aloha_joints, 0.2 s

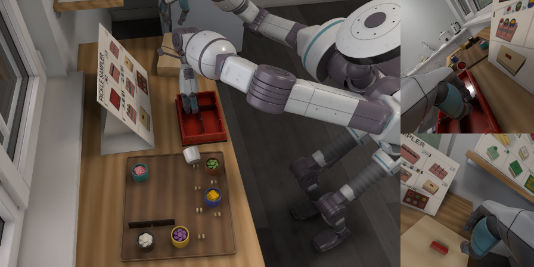R joints 37 68 45 116 58 -105 28, 541 -670 169, 6 -3 -100, 88 -48 7, 27, tips 22 34 153, 30 82 155, 6 82 154. L joints 146 -21 -106 69 103 -115 155, 638 -294 44, -4 7 -100, -28 -96 -6, 3, tips 21 -44 153, 30 -68 155, 6 -68 155. Torso joints 278. Base. Camera 1027 670 1102, -27 -59 -76, -91 41 0
[2.555, -0.359, -1.848, 1.201, 1.799, -2.007, 2.698, 0.03, 0.021, -0.044, 0.153, 0.030, -0.068, 0.155, 0.006, -0.068, 0.155, 0.639, 1.189, 0.785, 2.018, 1.015, -1.834, 0.484, 0.23, 0.022, 0.034, 0.153, 0.030, 0.082, 0.155, 0.006, 0.082, 0.154, 0.278, 0.000, 0.000, 0.000]

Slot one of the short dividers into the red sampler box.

[2.555, -0.359, -1.848, 1.201, 1.799, -2.007, 2.698, 0.04, 0.021, -0.044, 0.153, 0.030, -0.070, 0.155, 0.006, -0.070, 0.155, 0.639, 1.189, 0.785, 2.018, 1.015, -1.834, 0.484, 0.23, 0.022, 0.034, 0.153, 0.030, 0.082, 0.155, 0.006, 0.083, 0.154, 0.278, 0.000, 0.000, 0.000]
